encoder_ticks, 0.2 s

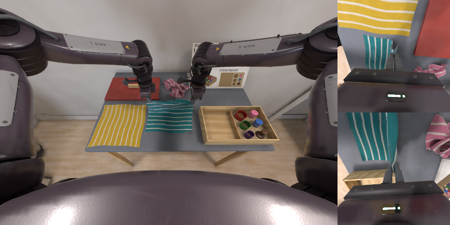R joints 110 22 -127 85 -62 21 62, 547 -139 122, 0 1 -100, 100 1 0, 9. L joints 111 18 -126 85 -62 22 -113, 544 113 131, 0 0 -100, 100 1 0, 2. Torso joints 730. Base. Head 0 56. Camera 129 0 629, 55 0 -83, 0 -100 0
3305,2296,604,3018,1342,2287,2753,9,3316,2254,611,3014,1340,2302,759,2,730,0,0,2048,2048,2686

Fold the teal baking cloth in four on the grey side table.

3295,2289,602,3001,1347,2286,2746,6,3307,2246,606,2997,1345,2303,752,3,730,0,0,2048,2048,2686
